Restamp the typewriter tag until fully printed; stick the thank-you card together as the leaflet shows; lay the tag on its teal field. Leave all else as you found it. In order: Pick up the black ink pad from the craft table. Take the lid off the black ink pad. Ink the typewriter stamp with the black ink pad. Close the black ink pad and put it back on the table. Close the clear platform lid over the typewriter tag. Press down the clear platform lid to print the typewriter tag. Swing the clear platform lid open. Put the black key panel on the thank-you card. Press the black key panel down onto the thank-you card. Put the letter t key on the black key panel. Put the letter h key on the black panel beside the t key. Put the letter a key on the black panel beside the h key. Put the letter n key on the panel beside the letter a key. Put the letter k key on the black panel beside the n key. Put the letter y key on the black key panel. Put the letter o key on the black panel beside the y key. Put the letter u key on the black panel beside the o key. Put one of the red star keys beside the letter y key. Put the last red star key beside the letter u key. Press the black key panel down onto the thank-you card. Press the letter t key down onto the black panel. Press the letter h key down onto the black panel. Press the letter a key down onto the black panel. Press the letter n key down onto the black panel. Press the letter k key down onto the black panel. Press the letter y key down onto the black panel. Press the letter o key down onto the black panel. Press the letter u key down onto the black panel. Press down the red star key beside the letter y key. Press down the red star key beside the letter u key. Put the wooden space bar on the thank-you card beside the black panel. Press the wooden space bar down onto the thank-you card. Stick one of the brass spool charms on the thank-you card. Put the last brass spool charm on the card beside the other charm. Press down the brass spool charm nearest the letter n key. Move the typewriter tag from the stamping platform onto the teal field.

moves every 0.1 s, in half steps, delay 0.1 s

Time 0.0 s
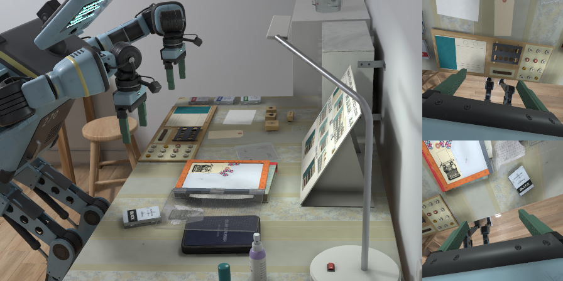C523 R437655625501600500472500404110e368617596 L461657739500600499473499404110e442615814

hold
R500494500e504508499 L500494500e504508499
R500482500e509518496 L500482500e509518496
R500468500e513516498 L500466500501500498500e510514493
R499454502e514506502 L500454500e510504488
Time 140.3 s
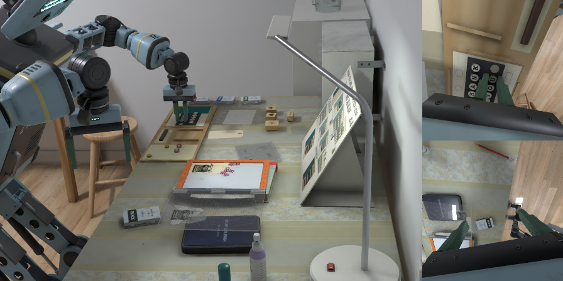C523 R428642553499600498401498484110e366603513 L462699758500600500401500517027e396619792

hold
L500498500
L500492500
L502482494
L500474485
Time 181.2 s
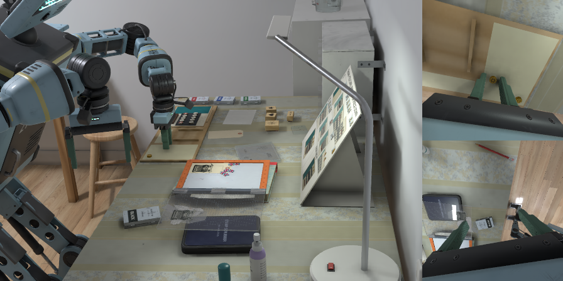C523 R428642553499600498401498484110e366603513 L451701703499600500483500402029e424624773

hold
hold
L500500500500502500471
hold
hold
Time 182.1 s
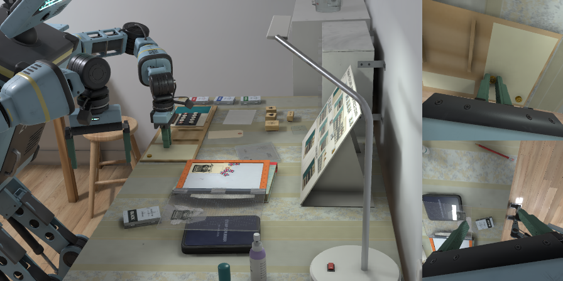C523 R428642553499600498401498484110e366603513 L451699704499600500482500402014e424623773

L536476571
L547486597500498500500
L551494604e453490538
L553498605e462492529
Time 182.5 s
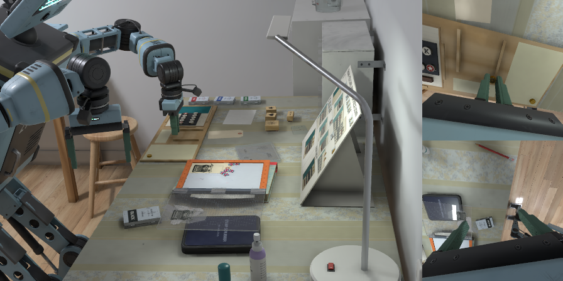C523 R428642554499600498401498484110e366603513 L460695720500600500483500402014e417621780

L553500605e471494521
L552500607e477496516
L551500604
L551504604
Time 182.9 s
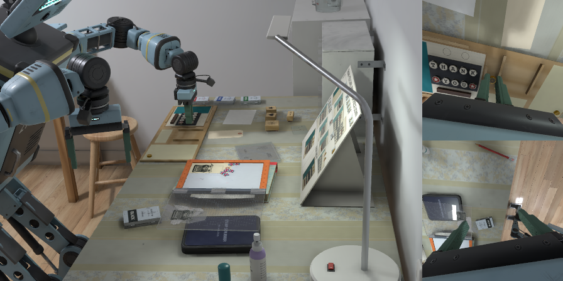C523 R428642553499600498401498484110e366603513 L471694744500600500483500402014e409620785

L553506605
L543510588
L527518556
L515516527
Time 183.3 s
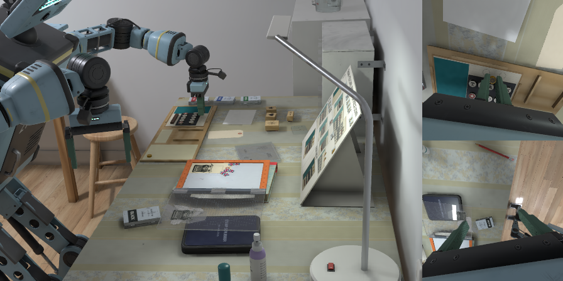C523 R428642553499600498401498484110e366603513 L481696764500600500483500402014e409621786

L505508510
hold
hold
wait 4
L500504500
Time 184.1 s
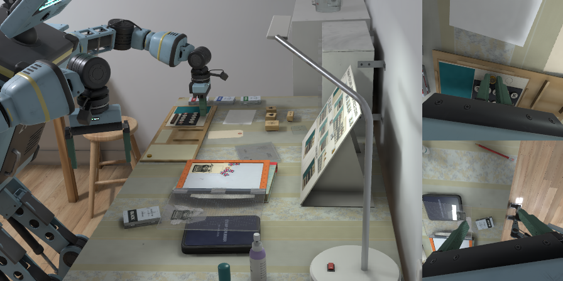C523 R428642553499600498401498484110e366603513 L482698766500600500483500402014e410621785

L500508500
L498510499
L498510499
hold
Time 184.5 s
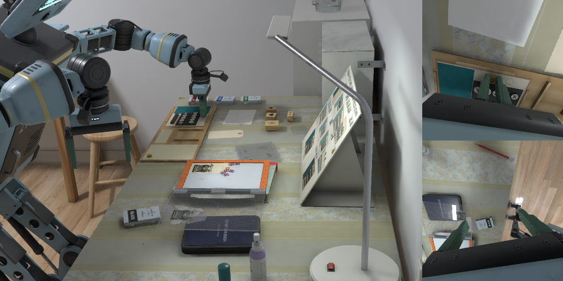C523 R428642553499600498401498484110e366603513 L482699766500600500483500402014e410622785

L500502500
hold
hold
L500500500500498500515
hold
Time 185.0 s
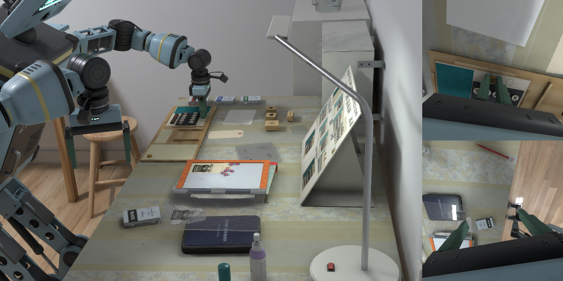C523 R428642553499600498401498484110e366603513 L482700766500600500483500402014e410622785

hold
hold
L500496500
L501486502
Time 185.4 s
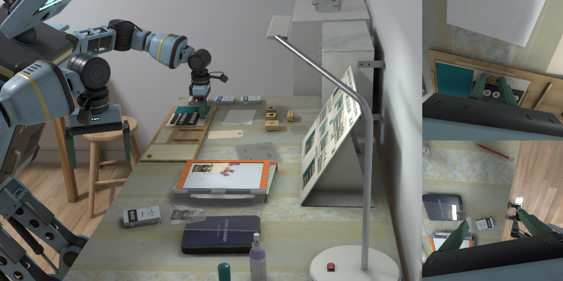C523 R428642553499600498401498484110e366603513 L482700766500600500484500401029e410622785

L503484511
L505492526
L505502526
L502506513
